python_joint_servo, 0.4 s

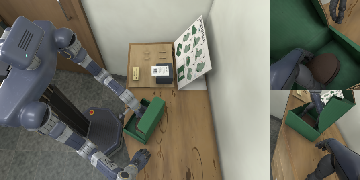R joints 26 35 3 76 40 -108 -79, 501 -293 908, 3 5 -100, 43 90 6, 96, tips 15 -13 123, 21 106 124, 4 107 125, -13 107 121, -28 103 103. L joints -10 29 -30 85 5 -74 17, 509 -55 884, -1 0 -100, -91 42 1, 85, tips 15 2 125, 21 -98 126, 4 -98 126, -12 -97 122, -28 -96 107. Torso joints 624. Base. Camera 584 -415 2022, -12 44 -89, 99 12 -8
right.servo_j([0.452, 0.603, 0.059, 1.329, 0.707, -1.880, -1.381])
right.gripper.move(0.096)
right.move_thumb(0.015, -0.013, 0.123)
right.move_index(0.021, 0.106, 0.124)
right.move_middle(0.004, 0.107, 0.125)
right.move_ring(-0.013, 0.107, 0.121)
right.move_little(-0.028, 0.103, 0.103)
left.servo_j([-0.178, 0.506, -0.525, 1.478, 0.080, -1.297, 0.298])
left.gripper.move(0.085)
left.move_thumb(0.015, 0.002, 0.125)
left.move_index(0.021, -0.098, 0.126)
left.move_middle(0.004, -0.098, 0.126)
left.move_ring(-0.012, -0.097, 0.122)
left.move_little(-0.028, -0.096, 0.107)
torso.move(0.624)
base.move(0.000, 0.000, 0.000)

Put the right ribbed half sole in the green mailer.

right.move_ring(-0.013, 0.107, 0.122)
right.move_little(-0.028, 0.105, 0.103)
left.servo_j([-0.173, 0.503, -0.524, 1.483, 0.081, -1.299, 0.293])
left.gripper.move(0.070)
left.move_thumb(0.015, -0.008, 0.126)
left.move_index(0.021, -0.093, 0.127)
left.move_middle(0.004, -0.095, 0.126)
left.move_ring(-0.012, -0.095, 0.122)
